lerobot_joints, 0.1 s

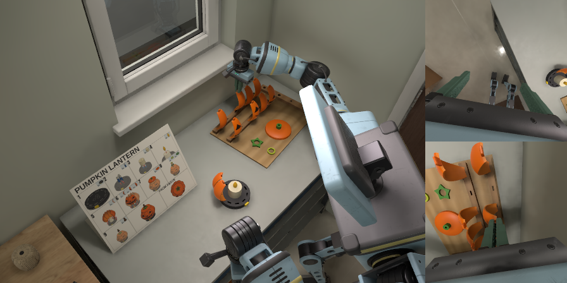R joints 115 90 -70 77 -94 100 117, 399 -687 176, 3 -3 -100, 76 -65 4, 4. L joints 151 37 -95 96 -65 100 -119, 494 179 307, 0 0 -100, 0 -100 0, 110. Torso joints 340. Base. Camera 574 527 1262, -3 -64 -77, -100 5 -1
{"right_j1.pos": 115.1, "right_j2.pos": 89.7, "right_j3.pos": -70.5, "right_j4.pos": 77.1, "right_j5.pos": -94.3, "right_j6.pos": 100.4, "right_j7.pos": 117.5, "right_grip.pos": 3, "left_j1.pos": 151.3, "left_j2.pos": 36.9, "left_j3.pos": -94.9, "left_j4.pos": 96.5, "left_j5.pos": -64.9, "left_j6.pos": 100.0, "left_j7.pos": -119.2, "left_grip.pos": 100, "t1.pos": 339.6, "forward.pos": 0.0, "left.pos": 0.0, "turn_left.pos": 0.0}

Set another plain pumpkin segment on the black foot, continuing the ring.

{"right_j1.pos": 116.6, "right_j2.pos": 89.5, "right_j3.pos": -67.8, "right_j4.pos": 82.3, "right_j5.pos": -93.6, "right_j6.pos": 105.1, "right_j7.pos": 112.4, "right_grip.pos": 0, "left_j1.pos": 151.3, "left_j2.pos": 37.0, "left_j3.pos": -94.9, "left_j4.pos": 96.5, "left_j5.pos": -65.0, "left_j6.pos": 100.0, "left_j7.pos": -119.2, "left_grip.pos": 100, "t1.pos": 339.7, "forward.pos": 0.0, "left.pos": 0.0, "turn_left.pos": 0.0}
